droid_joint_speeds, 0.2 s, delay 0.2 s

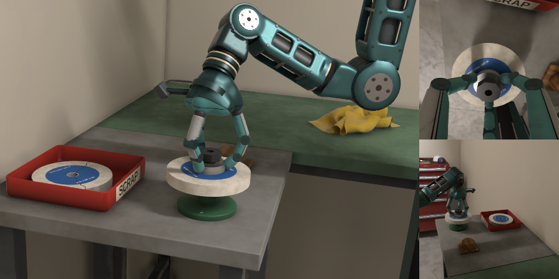R joints -8 -3 121 30 -90 138, 380 97 94, 0 0 -100, -53 -85 0, 46, tips 0 -33 151, 27 16 151, -26 15 151. Torso joints 791. Base. Camera 365 1029 434, 2 -95 -31, -100 -4 6

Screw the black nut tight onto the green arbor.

[0.00, -0.01, -0.03, 0.00, 0.03, -0.01, 0.66, 0.000, -0.046, 0.011, 0.051, 0.034, 0.017, -0.050, 0.033, 0.017, 0.000, 0.000, 0.000, 0.00]
